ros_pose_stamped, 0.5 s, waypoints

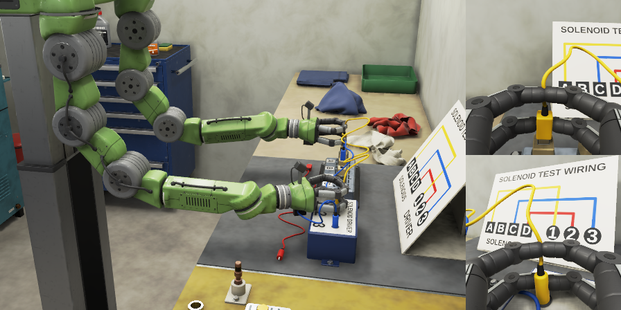R 716 -101 105, 92 38 0, 38 -92 -2, 0, tips 18 -5 129, 18 5 129, -18 9 125, -18 -11 129. L 710 248 140, 100 -1 -1, -1 -100 0, 0, tips 19 5 129, 18 -4 129, -18 -13 130, -18 15 130. Base. Camera 709 -1334 682, -21 91 -37, 98 22 -1
right_pose: {position: {x: 0.7157, y: -0.1012, z: 0.1054}, orientation: {x: -0.694, y: -0.130, z: -0.693, w: 0.145}}
right_gripper: {position: 0.0000}
right_thumb: {thumb_x: 0.0183, thumb_y: -0.0055, thumb_z: 0.1294}
right_index: {index_x: 0.0184, index_y: 0.0048, index_z: 0.1294}
right_middle: {middle_x: -0.0184, middle_y: 0.0089, middle_z: 0.1251}
right_ring: {ring_x: -0.0184, ring_y: -0.0110, ring_z: 0.1285}
left_pose: {position: {x: 0.7098, y: 0.2476, z: 0.1396}, orientation: {x: 0.711, y: -0.002, z: 0.703, w: 0.002}}
left_gripper: {position: 0.0000}
left_thumb: {thumb_x: 0.0191, thumb_y: 0.0053, thumb_z: 0.1287}
left_index: {index_x: 0.0184, index_y: -0.0040, index_z: 0.1287}
left_middle: {middle_x: -0.0184, middle_y: -0.0126, middle_z: 0.1296}
left_ring: {ring_x: -0.0184, ring_y: 0.0154, ring_z: 0.1301}
base: {forward: 0.0000, left: 0.0000, turn_left: 0.000}

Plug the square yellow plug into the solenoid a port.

right_pose: {position: {x: 0.7179, y: -0.0989, z: 0.0988}, orientation: {x: -0.695, y: -0.130, z: -0.692, w: 0.145}}
right_gripper: {position: 0.0004}
right_thumb: {thumb_x: 0.0187, thumb_y: 0.0148, thumb_z: 0.1116}
right_index: {index_x: 0.0184, index_y: -0.0272, index_z: 0.0993}
right_middle: {middle_x: -0.0184, middle_y: -0.0207, middle_z: 0.1039}
right_ring: {ring_x: -0.0184, ring_y: 0.0207, ring_z: 0.1033}
left_pose: {position: {x: 0.7107, y: 0.2478, z: 0.1358}, orientation: {x: 0.713, y: -0.001, z: 0.701, w: 0.003}}
left_thumb: {thumb_x: 0.0185, thumb_y: -0.0149, thumb_z: 0.1110}
left_index: {index_x: 0.0184, index_y: 0.0267, index_z: 0.0997}
left_middle: {middle_x: -0.0184, middle_y: 0.0188, middle_z: 0.1022}
left_ring: {ring_x: -0.0184, ring_y: -0.0183, ring_z: 0.1027}
base: {forward: 0.0002, left: 0.0001, turn_left: 0.001}
